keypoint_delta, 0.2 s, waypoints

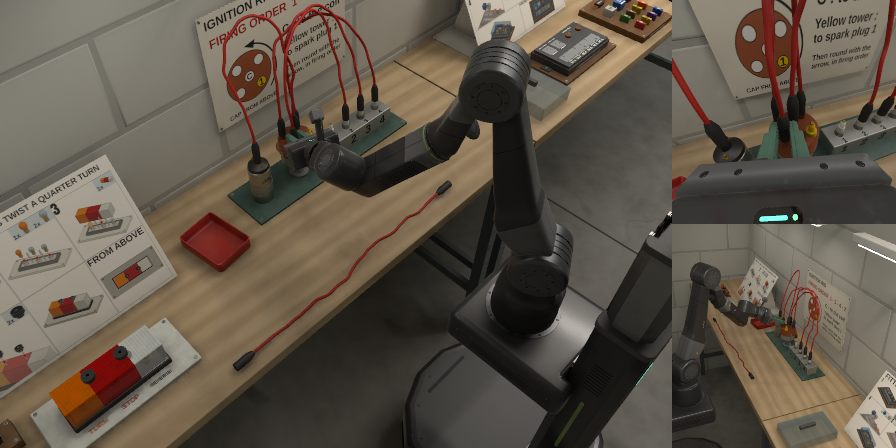R -116 963 1065, -45 38 81, 87 0 48, 15. Base. Camera 1118, -2 77 64, 100 3 0

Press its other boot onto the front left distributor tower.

R501498500487500493513500508 B500500500
